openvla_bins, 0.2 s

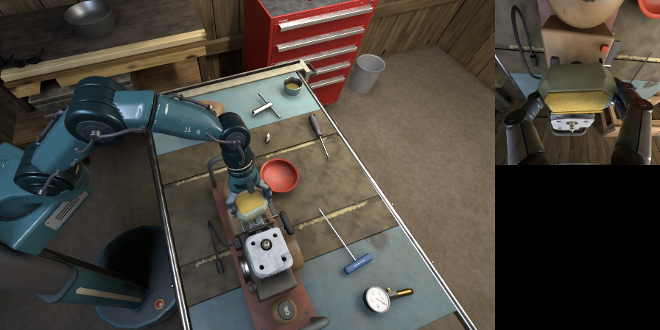R 8 103 657, 17 74 65, 88 -41 24, 79, tips 0 -47 122, 10 47 123, -10 47 123. Camera 797, 0 -52 -86

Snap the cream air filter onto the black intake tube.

128 128 128 128 128 128 199 128 122 128 128 133 128 128 133 128
